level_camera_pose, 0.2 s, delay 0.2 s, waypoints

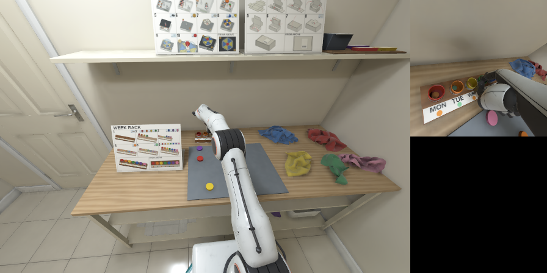R 49 687 818, -11 99 -10, 75 15 65, 0, tips 46 111 134, 41 156 172, 8 57 91, -14 54 84, -31 53 77. Base. Camera 736, 0 63 78, 100 0 0
R512672454489599490575515565000t500500500i500500500m500500500r500500500l500500500 B500500500

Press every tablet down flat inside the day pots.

R512672455488599491575515564000t501499500i499500500r500499500l501500501
